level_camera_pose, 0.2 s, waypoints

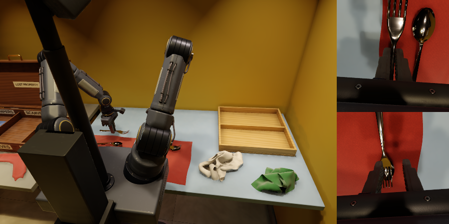R -61 764 909, 0 100 0, 18 0 98, 30. L -381 787 1001, 0 100 1, -23 1 -97, 7. Base. Camera 1634, -4 56 83, 100 7 0
R485691477500600500518500598030 L405697500500600501477501403007 B500500500

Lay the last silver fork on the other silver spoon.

R485691478500600500518500598030 L396702489500600500482500402004
